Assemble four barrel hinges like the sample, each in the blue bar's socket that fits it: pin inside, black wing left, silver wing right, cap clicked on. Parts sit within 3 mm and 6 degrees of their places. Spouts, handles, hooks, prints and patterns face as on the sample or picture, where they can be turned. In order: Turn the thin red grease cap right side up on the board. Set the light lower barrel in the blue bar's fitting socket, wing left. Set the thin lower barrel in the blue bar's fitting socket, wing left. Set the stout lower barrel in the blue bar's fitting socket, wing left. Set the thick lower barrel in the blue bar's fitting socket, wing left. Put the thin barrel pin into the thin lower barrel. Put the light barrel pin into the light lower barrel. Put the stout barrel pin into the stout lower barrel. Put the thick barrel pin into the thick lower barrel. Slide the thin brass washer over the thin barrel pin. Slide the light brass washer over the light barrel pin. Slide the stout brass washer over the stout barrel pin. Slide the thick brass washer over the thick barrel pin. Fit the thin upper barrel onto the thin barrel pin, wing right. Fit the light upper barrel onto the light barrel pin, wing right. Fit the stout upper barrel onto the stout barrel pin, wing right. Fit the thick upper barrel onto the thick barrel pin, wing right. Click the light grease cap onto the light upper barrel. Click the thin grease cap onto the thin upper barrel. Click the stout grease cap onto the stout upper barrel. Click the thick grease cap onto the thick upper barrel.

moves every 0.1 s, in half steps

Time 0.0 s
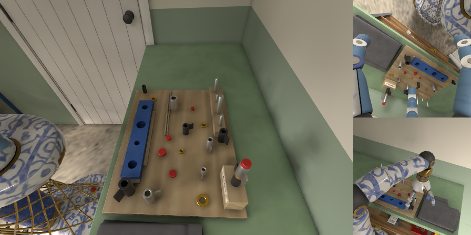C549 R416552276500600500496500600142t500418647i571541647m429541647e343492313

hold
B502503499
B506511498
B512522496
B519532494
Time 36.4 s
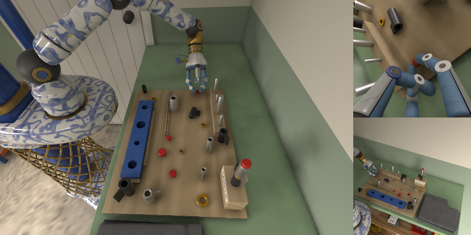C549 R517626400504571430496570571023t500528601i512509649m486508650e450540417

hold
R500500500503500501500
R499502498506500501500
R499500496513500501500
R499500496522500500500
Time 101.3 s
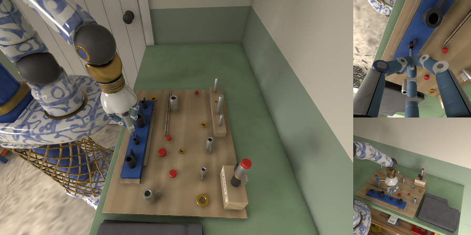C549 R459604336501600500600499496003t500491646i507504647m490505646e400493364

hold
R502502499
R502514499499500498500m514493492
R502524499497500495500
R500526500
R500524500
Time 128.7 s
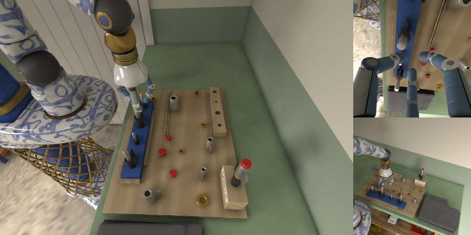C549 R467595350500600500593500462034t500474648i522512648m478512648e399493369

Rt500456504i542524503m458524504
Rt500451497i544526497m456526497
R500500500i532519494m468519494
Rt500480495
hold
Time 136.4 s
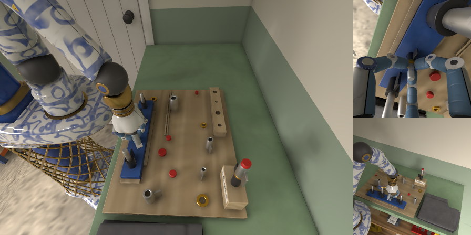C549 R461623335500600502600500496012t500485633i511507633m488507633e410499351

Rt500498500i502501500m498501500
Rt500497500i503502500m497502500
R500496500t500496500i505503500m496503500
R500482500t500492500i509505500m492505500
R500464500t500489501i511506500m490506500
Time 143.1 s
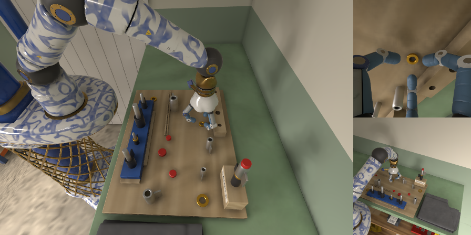C549 R518630358500600501600500496040t500469637i523513632m477513632e449525349

Rt500504496
hold
R500498500
hold
hold
R500510500t500505500i495497500m504498500
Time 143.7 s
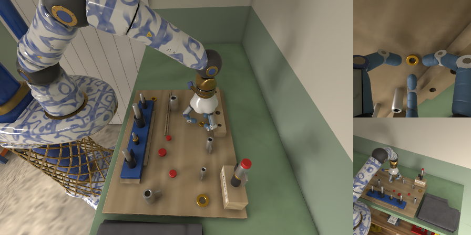C549 R518631358500600500600500496038t500473633i523514633m477513633e449525349

R500520500
R500520500m504497500
R500512500t500503500i495497500m504497500
R500506500t500503500i495497500m504497500
Rt500503500m505498500
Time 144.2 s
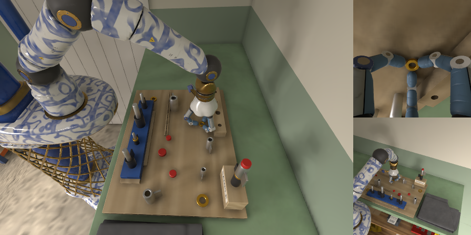C549 R518635358500600500600500496023t500479633i516509633m483509633e451527349

Rt500504500i495497500m505498500
Rt500504500i495497500m505498500
Rt500504500i499500500m505497500
Rt500501499i497498498m503498498
Rt500502497i495497496m505497496
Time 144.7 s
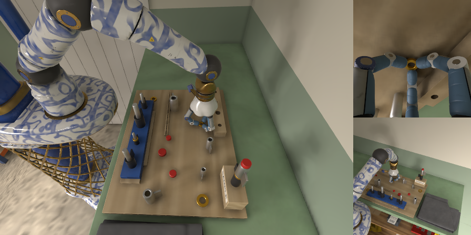C549 R518634358500600500600500496017t500482633i514508633m486508633e451527349

Rt500502497i494497496
R498498501i495497497m504498497
R495480503
R484460505t500504498i495497496m505498496
R457444514i494496496m506498496
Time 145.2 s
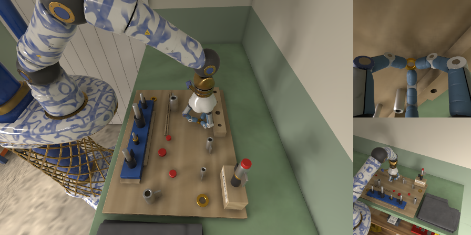C549 R516629359500600500600500496017t500482632i513507633m486507632e449524350

R430436525500498500500
R411436532500496500500t500505497i493495495m507497495
R405444534498494501500t500506497i492495494m508496495
R402450536
R402452536501496502500t500507496i491494493m510496494
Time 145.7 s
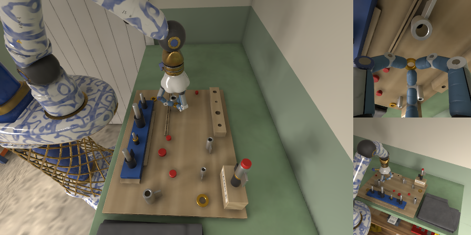C549 R492614367501600499600499499016t500482632i513508633m486507632e429505356

R402454536501494502500i490493493m510495493
R401454535
R400458537501496504500
R404462537502494503500
R425476528
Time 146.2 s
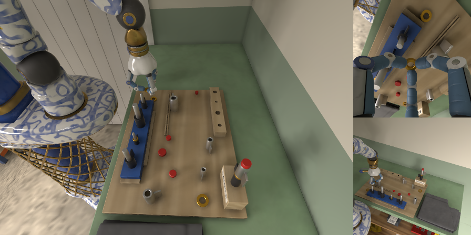C549 R467604376501600500600499504016t500482632i513507633m486507632e403494370

R446490519
R472498509
R491500504
hold
hold
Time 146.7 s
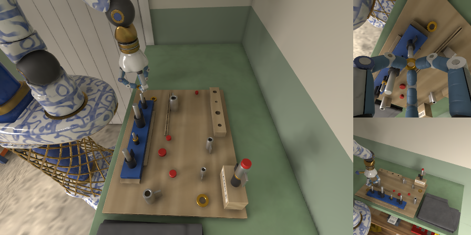C549 R462603378500600500600500504016t500482632i513507633m486507632e396492375

R501514497
R501528497
R499532498
R500528500
R500528500
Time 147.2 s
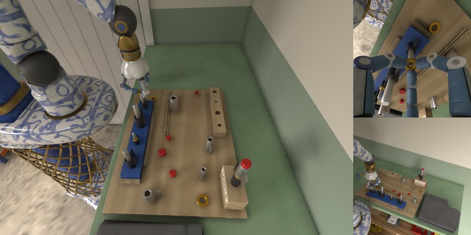C549 R462610377500600500600500504016t500482632i513507633m486507632e401493371

R500528500i490493492m511496493
R500534500
R500540500
R499540498
R500532500
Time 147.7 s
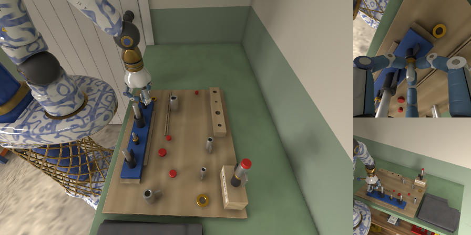C549 R462620377500600500600500504016t500482632i513507633m487507632e409495367

R500518500
hold
hold
Rt500506497i492494494m508497495
R499498498t500502499i497498498m503499498
Rt500499500i501500500m499500500
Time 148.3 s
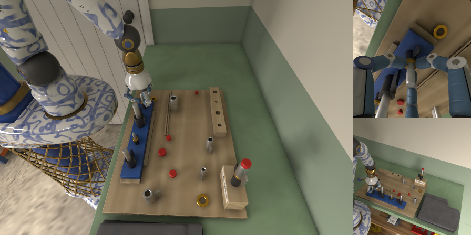C549 R462621377500600500600500504016t500482633i513507633m487507632e411496366

Rt500498500i501501500m499501500
Rt500497500i502501500m498501500
R500496500t500495500i506504500m495503500
R500484500t500491500i510506500m490506500
R500464500t500493500i509505500
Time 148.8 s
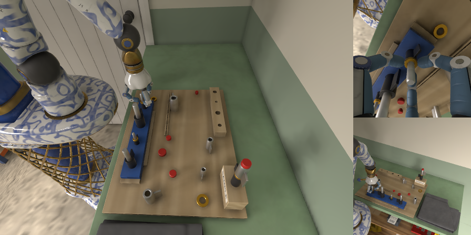C549 R462619377500600500600500504028t500476633i518510633m482510632e410495367

R500436500500498500500t500496500
R499416506500496500500
R497410517500490500500
R495416529500482500500
R495436532500478500500
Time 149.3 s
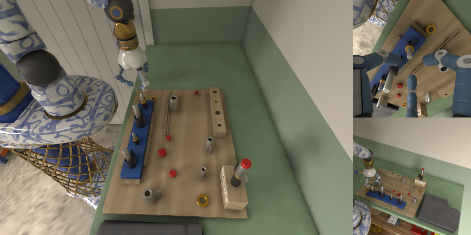C549 R461600380501600500599499511040t500472633i524514633m476514632e393492377

R496460527500482500500
R498482516499488503500
hold
hold
hold
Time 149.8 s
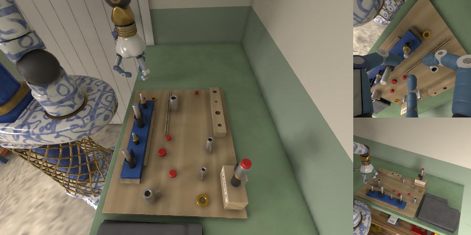C549 R461595384500600500598500521040t500472633i524514633m476514632e390492379

R498518511502494499500t500498500i502501500m498501500
R496540527503484501500t500494503i507504504m493504504
R494566542502476503500t500491508i512507511m489506511
R494584552502472503500t500483514i512507512m489507512
R491596556502470503500i511506510m489506510e598518452
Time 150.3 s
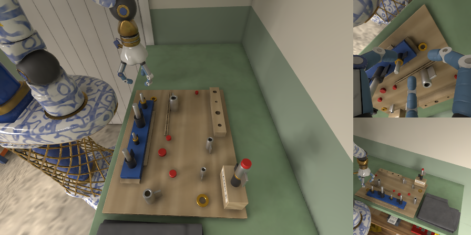C549 R459607392498600501594502535063t500462641i535520642m465520642e400493374

R493594550504470502500t500491506m494504505
R495578532504474502500t500496502i503502502
R497556517504480502500t500499499
R497530507503488501500t500500499
R498510501
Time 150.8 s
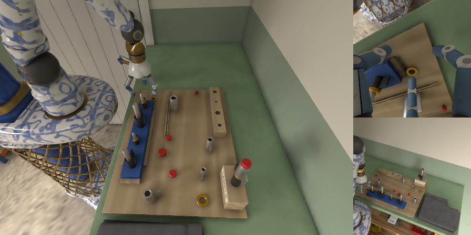C549 R458625400495600503584503554078t500453647i541523647m459524647e420499367

hold
hold
hold
hold
R501498497
hold
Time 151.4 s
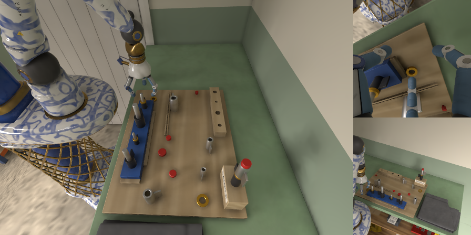C549 R458625399495600503584502554078t500453647i541523647m459524647e420499367

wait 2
R500502500
R502506499
R502514499
R500522500
R498522501
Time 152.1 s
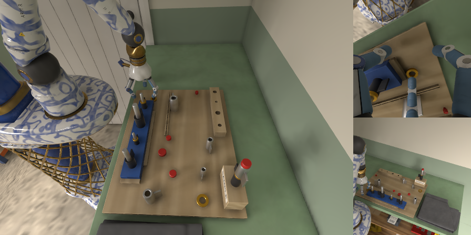C549 R458628399495600503584503554078t500453647i541523647m459524647e423500367

R500518500
hold
R503502501
R507500500
R512500499
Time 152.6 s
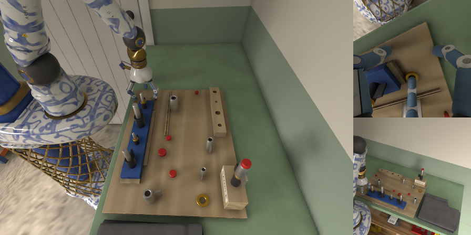C549 R459630399495600503584502554078t500453647i541523647m460523647e425501367

R513500498
R513500498
R509500499
R506500501m498501500
R503494501
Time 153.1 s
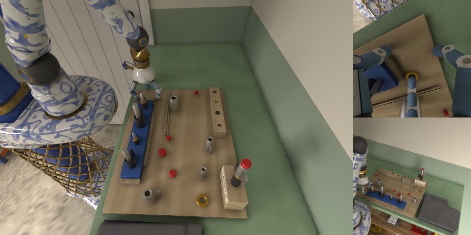C549 R461630399495600503584502554077t500453647i541523647m460523647e427502366

R500488500m498502500
R499478498m499501500
R500472500
R500480500
Rm501500500
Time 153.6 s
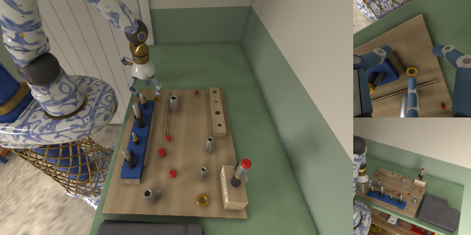C549 R462625399496600503584502554078t500453647i541523647m459524647e422500366

hold
hold
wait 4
R513500494497520499500t500506497i495497496m505497497
R527502487496542498500t500510492i490494490m509494491
R542508480495558496500t500512489i490494489m510494489
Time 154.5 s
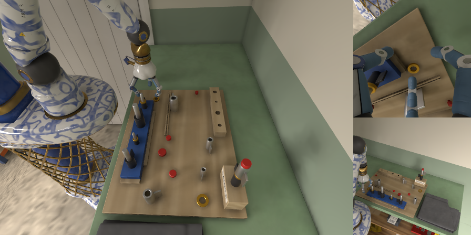C549 R464625398496600502591503541067t500459644i535520643m464521644e423500367

R546516475495564496500t500512489i490494489m510494489
R534524482497560495500t500507497i498499500m502498500
R516526492497550495500t500496503i500500498m500500498
R505516497498528497500t500497501i498499498m502499498
R502506499499510498500t500499497i498499496m502499496
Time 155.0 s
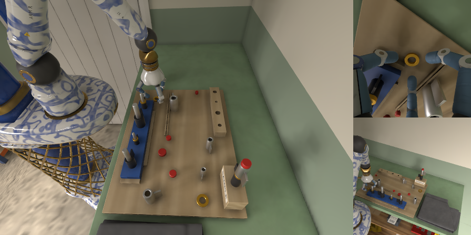C549 R471631394500600500600500496051t500465638i528516635m472516635e429503370

Rt500505495i498499498m503498498
R498500501t500503497i498499498m502499498
Ri498499500m502499500
R498502501t500502499i496498500m503498500
R498504501t500503500
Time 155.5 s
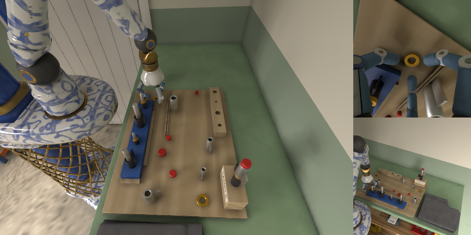C549 R471631394500600500600500496043t500469633i525514632m475514633e429503370

R498510501t500503500i498499500
R500516500t500503500
R500516500t500503499i498499499m503499499
R500512500t500505498i494496497m506496497
Rt500501500i499499500m502499500
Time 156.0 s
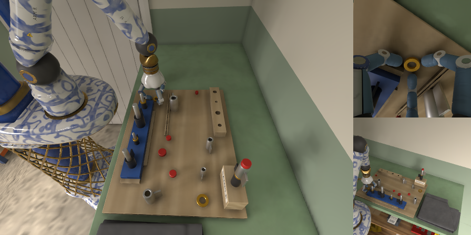C549 R471634394500600500600500496033t500474632i521512631m479512632e432504371

Ri502501501m498501501
Ri503502502
hold
Rt500503500i498499500m503499500
Rt500506500i496498500m504498500
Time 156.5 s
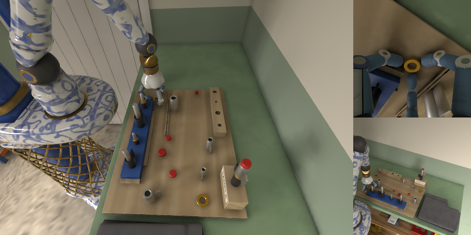C549 R471634394500600500600500496033t500476632i521512632m479512633e432505371

hold
Rt500504500i496498500m504497500
Rt500503500i496498500m504497500
Ri496497500m504497500
Rt500501500i496497500m501500500
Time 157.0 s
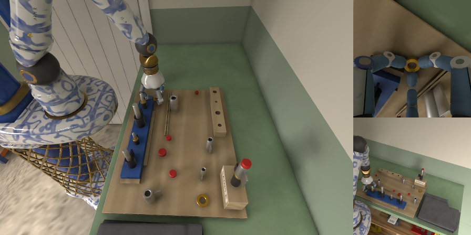C549 R471634394500600500600500496022t500481633i516509633m483509633e432505371

Rt500500499i498499498m503499498
Rt500502498i496498497m505497497
Rm505497497
Rt500504499i496498498
Rt500504498i495498497m505496497
Rt500505498i494497497m506496497
R500498500m507495496
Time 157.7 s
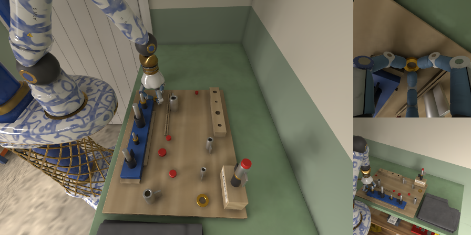C549 R471634394500600500600500496021t500481632i516509632m484509632e432504371

R499480498t500506497i493496496
R501454497i492496495m508494494
R499424491t500507496i491495494m509494494
R498402482m510493494
R495396467t500508495i490495493m510493493
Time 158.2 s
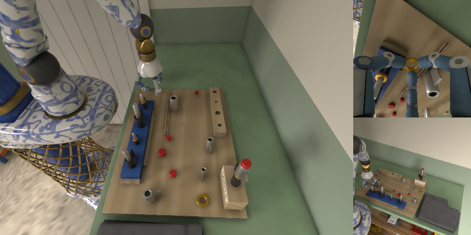C549 R471617392501600500600499496021t500481633i516509632m484509633e419498370

R492400452
R489414433
R485426416
R484444403
R484460396i489494493m510492492
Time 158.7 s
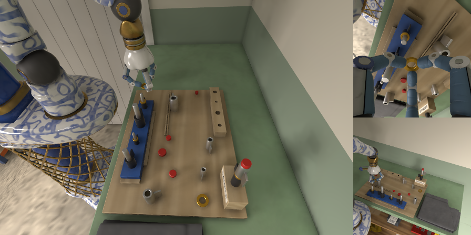C549 R467598372500600500600500496021t500481633i516509632m484509633e399493373

R483476391
R483488387
R482496385
R480500383
R482502385
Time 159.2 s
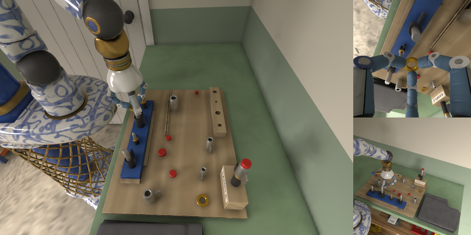C549 R463596343500600501600500496021t500481633i516509632m484509633e397493370

R482504385
R482506385
R482508392
R484512415
R489514440e508508466
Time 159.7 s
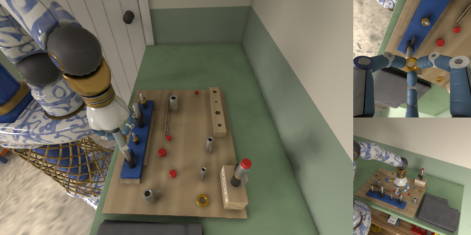C549 R459598317500600501600500496021t500481633i516509632m484509633e402494360

R495510470
Rt500507496i491495495m508492494
hold
hold
R503512501i491496494
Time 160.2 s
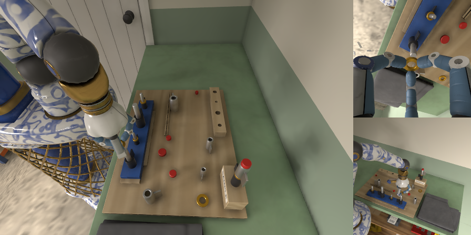C549 R459599315500600500600500496021t500481633i516509633m483507633e402495357

R504526502
R505532504
R504530502
R503526501i491495494m510495494
R500522500
